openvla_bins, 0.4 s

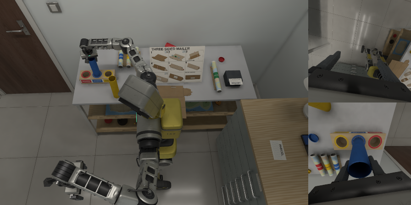R -462 -312 1645, -4 34 94, -97 23 -12, 53. L -297 331 911, 0 49 87, -3 -87 49, 110. Base. Camera 1508, 0 -49 -87

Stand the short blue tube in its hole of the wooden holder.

128 135 141 128 128 128 117 128 128 128 128 128 128 255 128 128 128
